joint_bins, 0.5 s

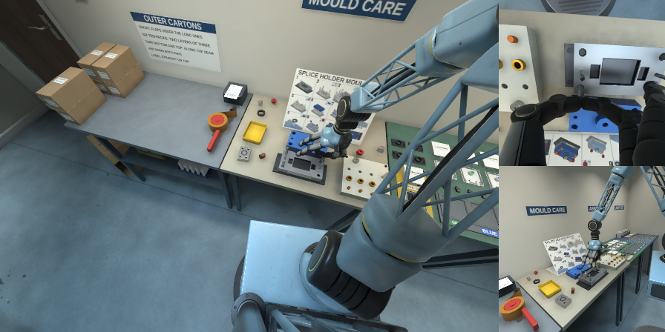R joints 25 24 20 130 -15 28 -74, 539 -52 68, 1 2 -100, 16 99 2, 0, tips 0 -12 155, 30 112 167, 0 8 157, -30 110 168. Torso joints 503. Base. Camera 8 213 787, 51 7 -86, 14 -99 0

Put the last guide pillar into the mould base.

159 117 133 124 138 143 94 47 128 123 129 128 133 124 128 135 130 128 132 125 129 128 128 128
